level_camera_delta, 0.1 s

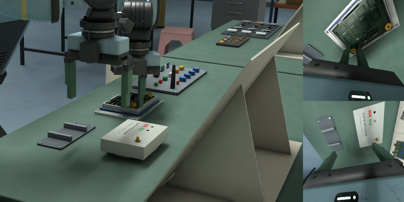R -92 298 959, 1 100 0, 92 -1 -38, 109. L -25 375 1175, 0 100 -1, 96 0 28, 21. Base. Camera 412, 1 30 95, 100 -5 0

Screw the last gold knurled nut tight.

R500500500 L500500500500456501500 B500500500
